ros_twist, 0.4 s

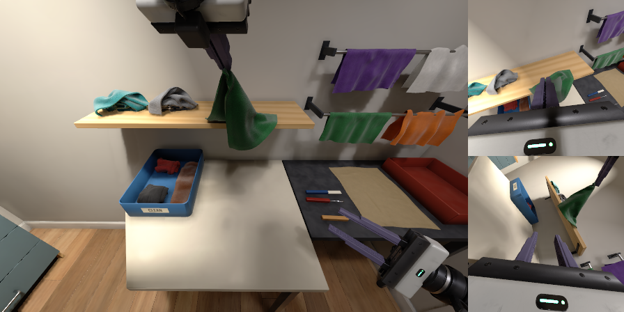R 377 -278 185, 67 74 1, 37 -34 87, 45. L 539 19 531, 81 -19 -55, -23 -97 0, 3. Base. Head 0 38. Camera 156 0 576, 79 0 -61, 0 -100 0

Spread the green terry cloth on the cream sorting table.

right_twist: {linear: {x: 0.000, y: 0.000, z: 0.000}, angular: {x: 0.00, y: 0.00, z: 0.00}}
right_gripper: {position: 0.045}
left_twist: {linear: {x: -0.072, y: 0.020, z: -0.029}, angular: {x: 0.01, y: 0.07, z: 0.03}}
left_gripper: {position: 0.002}
cmd_vel: {linear: {x: 0.000, y: 0.000}, angular: {z: 0.000}}
head: {pan: 0.00, tilt: 0.00}
